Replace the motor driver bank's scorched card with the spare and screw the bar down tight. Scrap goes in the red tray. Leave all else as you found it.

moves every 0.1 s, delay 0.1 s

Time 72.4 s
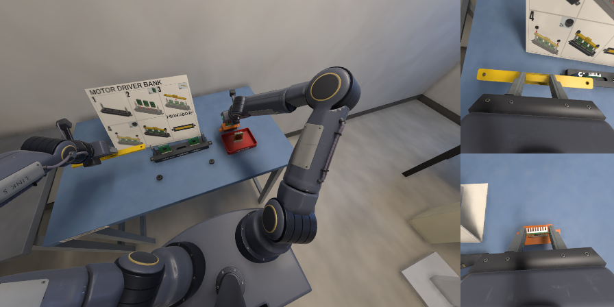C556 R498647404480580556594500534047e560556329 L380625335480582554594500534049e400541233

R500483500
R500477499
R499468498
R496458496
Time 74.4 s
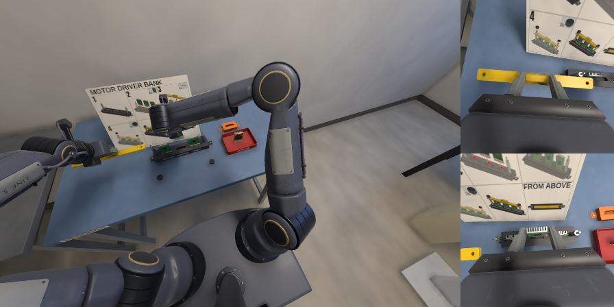C556 R439630365480580556594500533047e522552327 L381625335480582554594500534049e400541233

R500533498
R502524499
R502513499
R502505499
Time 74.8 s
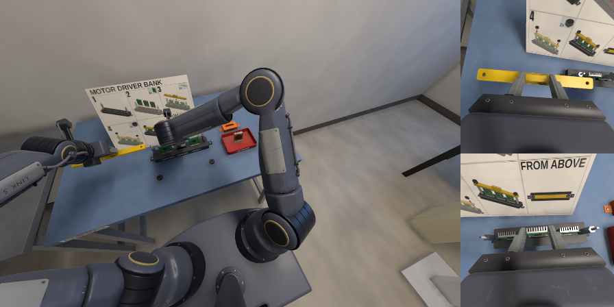C556 R438641365480580556594500534047e519556329 L381625335480582554594500534049e400541233

hold
R501499500
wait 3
R501500499
R501502499
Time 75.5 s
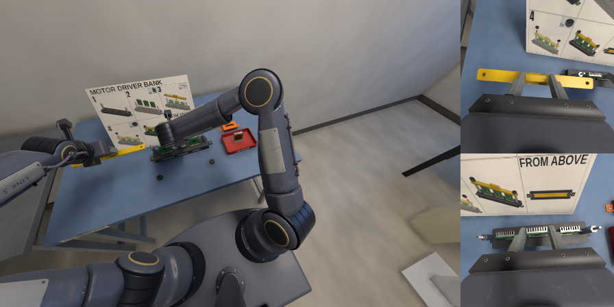C556 R438642365480580556594500534047e519556329 L380625335480582554594500534049e400541233

R501505499
R502505499
R502505499
R502505499
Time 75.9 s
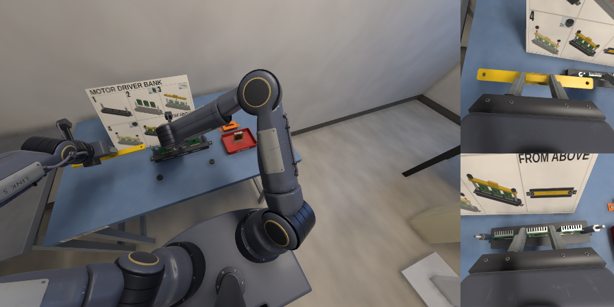C556 R438644364479580556594501534047e518557330 L381625335480582554594500534049e400541233

R501506500
R501506500e499506505
R501505500
R502503499
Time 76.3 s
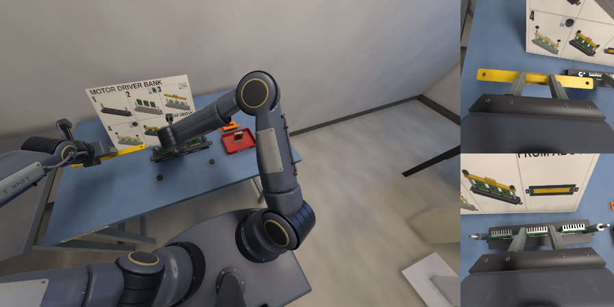C556 R438646365479580556594501534047e517558331 L380625335480582554594500534049e400541233

R502503499500499500500
hold
hold
R501499500500500500500
hold
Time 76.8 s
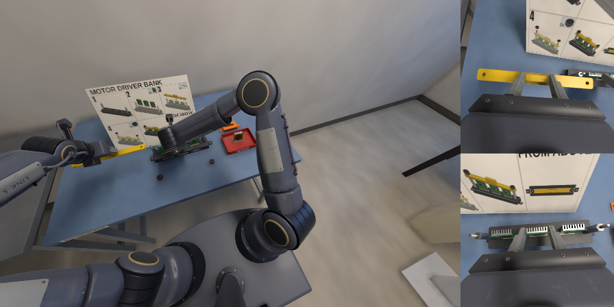C556 R438646365479580556594501534047e517558331 L380625335480582554594500534049e400541233

hold
hold
R501499499500500500510
R501499499500500500506
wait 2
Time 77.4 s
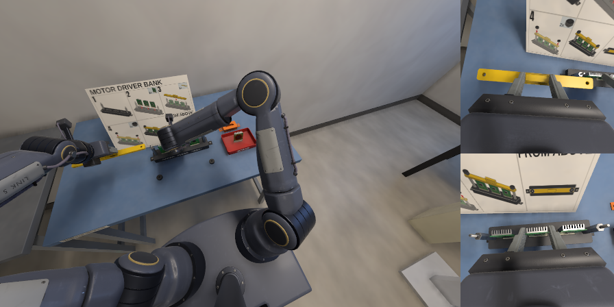C556 R438646364479580556594501534053e517558331 L380625335480582554594500534049e400541233

hold
R502493500
R502486500 L502498500
R502476500 L508498503
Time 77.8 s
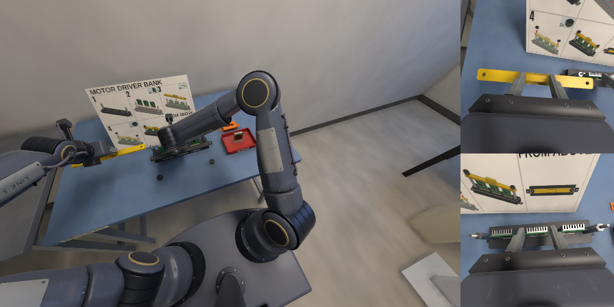C556 R438644364479580556594500534053e519557330 L381625335480582554594500534049e400541233

R503468499 L517498507
R515465498499497500500 L529498513
R531469496498494499500 L538497518
R546478495498492499500 L547496522
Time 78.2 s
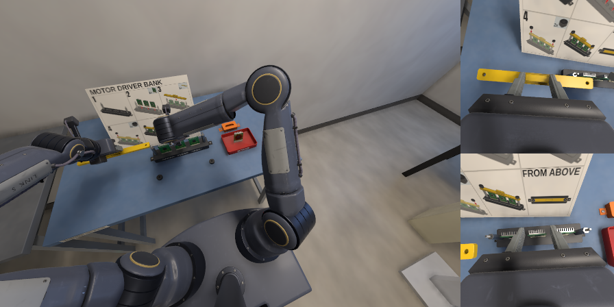C556 R445630364477581554593500538053e529550326 L391624340480582554594500534049e400542238

R552491495498491499500 L549496523
R556498494498490498500 L551496524
R556498494498490498500 L552497525
R556498494498490498500 L552496525
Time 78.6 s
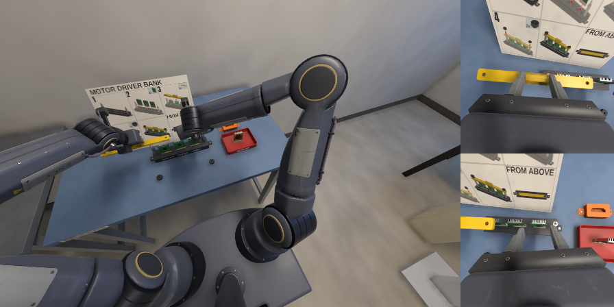C556 R466628362472583549586500550053e550543317 L411623350480582554594500534049e399544251

R555498494497490499500 L551497524
R550498494497491499500 L549497524
R543498495498492499500 L546500523e509512541
R532499496499494499500 L537508518e508513536
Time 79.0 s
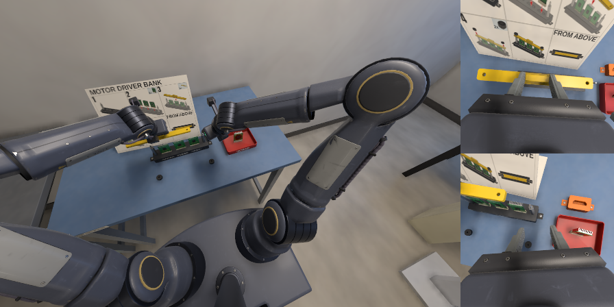C556 R487627359467585542579500561053e565539301 L431623361480582554594500534049e402548268

R521499497499496499500 L525518511
R511499498 L512521505
L504518501
L501510498
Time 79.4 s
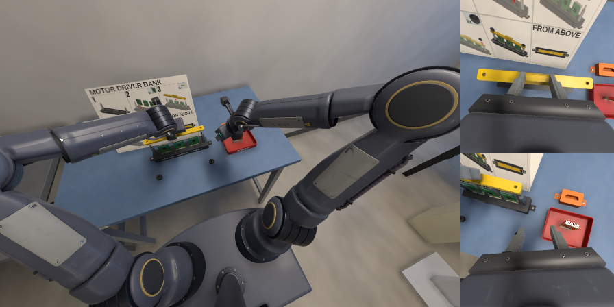C556 R493627359466585540577500564053e567538296 L438629364480582554594500534049e404551277

hold
hold
hold
hold
hold
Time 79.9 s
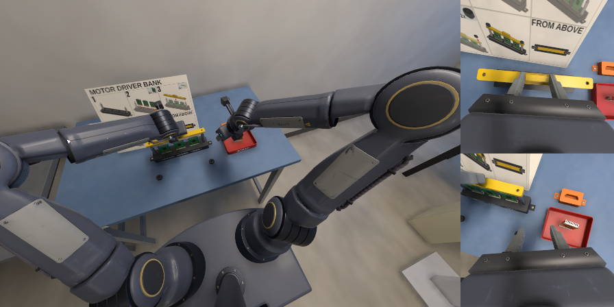C556 R492627359467585540577500564053e568538296 L438631364480582554594500534049e404552277

L499499499
R499499498 L498499499
hold
hold
hold
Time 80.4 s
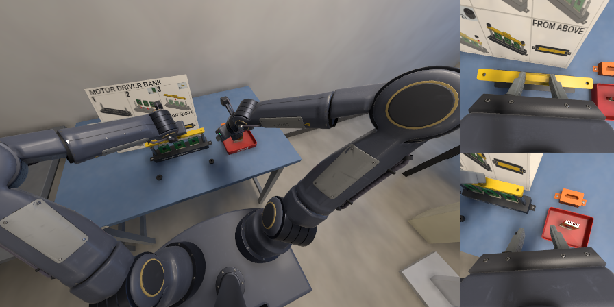C556 R492627359467585540577500564053e567538296 L438631364480582554594500534049e403552277

hold
L500502499
L500504498
L501506498
L501505499
L500505499
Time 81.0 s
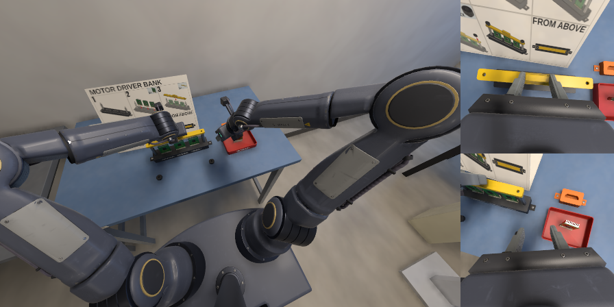C556 R492627359467585540577500564053e567538296 L438634364480582554594500534049e403552278

L500505499
L500505499
L500504499
L500504498
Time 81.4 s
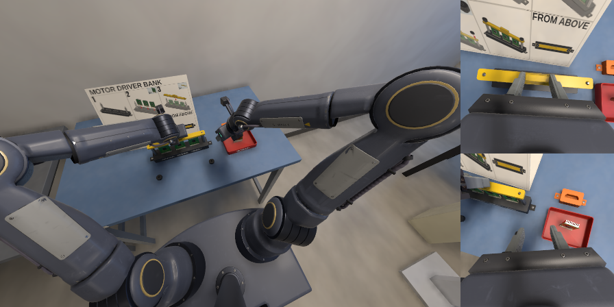C556 R492627359467585540577500564053e567538296 L438636364480582554594500534049e403553279

hold
hold
L500499499
hold
R500500499500500500491 L500500499500500500510
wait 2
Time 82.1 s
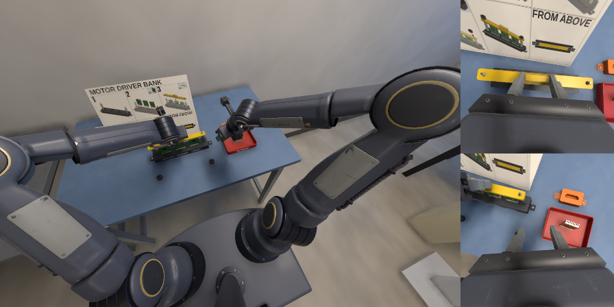C556 R492627359467585540577500564053e567538296 L438637364480582554594500534049e403553279

R500499499
hold
hold
L500498499
R496502496499498498500 L500491499
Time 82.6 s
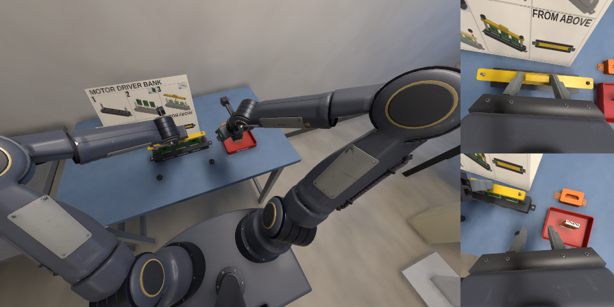C556 R492627359467585540577500564044e567538296 L438637364480582554594500534059e403553279

R492506493497496496500 L500483498
R487510490495494494500 L497477492496501499500
R484512487494492492500 L493476484491502497500
R482513486494491491500 L485485470488503496500
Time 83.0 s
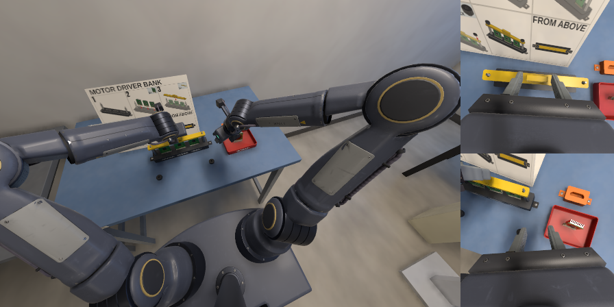C556 R487631355471590532572498570044e566541305 L436629361482585549594501533059e402550274

R483513486493491491500 L480496458487504496500
R484515486493491491500 L477503451487504497500
R485515487493491491500 L476506451486504497500
R487517489493491491500 L477511451485504496500e487498470
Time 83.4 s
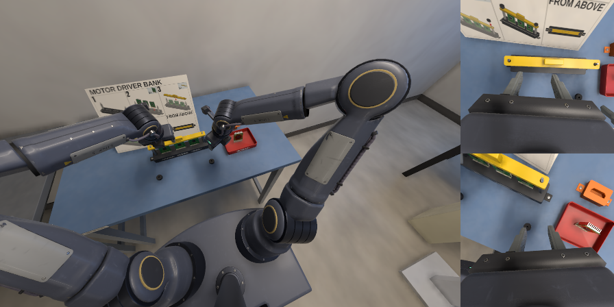C556 R481637350480596519561497579044e559546318 L427629343489594534596502527059e398547259

R490518490493492491500 L479517454484505495500
R493520492493492491500 L483528462484505496500
R495520493494491491500 L488538472484504496500
R498520495494491492500 L495540483486504496500
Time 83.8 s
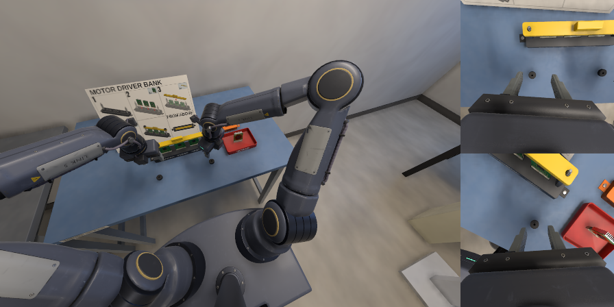C556 R477646347491599508551498586044e551553329 L420640327497599513598501521059e392550255

R499520496494493493500 L498536491489503497500
R501516497495494494500e489517517 L501527496493502499500
R501510498497496496500 L501517498496501499500
R502505498 L501508498
